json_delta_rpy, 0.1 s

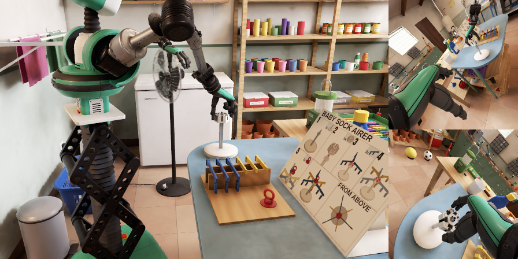R 450 -265 175, 0 2 -100, 100 -3 0, 73, tips 15 2 125, 24 90 126, 6 90 126, -10 42 59, -22 40 54. L 495 222 306, 8 -25 -97, -33 91 -26, 96, tips 15 12 123, 21 -106 124, 4 -106 125, -13 -107 122, -28 -104 102. Base. Camera -299 -1296 585, 48 81 -35, 86 -51 -1

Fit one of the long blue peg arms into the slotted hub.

{"right": {"position": {"x": 0.3, "y": -0.1, "z": 3.6}, "grip": 0.69, "thumb": {"thumb_x": 0.2, "thumb_y": 5.6, "thumb_z": 0.1}, "index": {"index_x": 0.0, "index_y": -5.5, "index_z": 0.1}, "middle": {"middle_x": 0.0, "middle_y": -8.6, "middle_z": 0.1}, "ring": {"ring_x": 0.0, "ring_y": -1.4, "ring_z": 4.9}, "little": {"little_x": 0.0, "little_y": 0.8, "little_z": 3.5}}}
